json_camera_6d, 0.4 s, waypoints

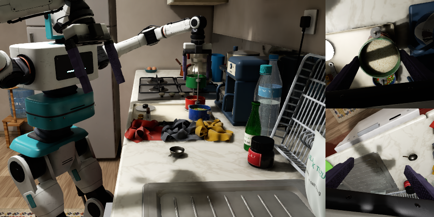R -162 -70 836, 32 94 9, 50 -25 83, 128. L 164 -151 1457, -1 96 29, 100 -1 6, 101. Base. Camera 446, 0 -96 -29
{"right": {"position": [-0.162, -0.070, 0.836], "rotation": [-0.804, 0.221, 0.552, 0.501, -0.247, 0.829], "gripper": 0.128}, "left": {"position": [0.164, -0.151, 1.457], "rotation": [-0.057, -0.291, 0.955, 0.998, -0.010, 0.057], "gripper": 0.101}, "base": [0.000, 0.000, 0.000]}

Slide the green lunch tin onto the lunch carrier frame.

{"right": {"position": [-0.163, -0.070, 0.836], "rotation": [-0.804, 0.221, 0.552, 0.501, -0.248, 0.829], "gripper": 0.128}, "left": {"position": [0.163, -0.142, 1.458], "rotation": [-0.056, -0.291, 0.955, 0.998, -0.009, 0.056], "gripper": 0.091}, "base": [0.000, 0.000, 0.000]}
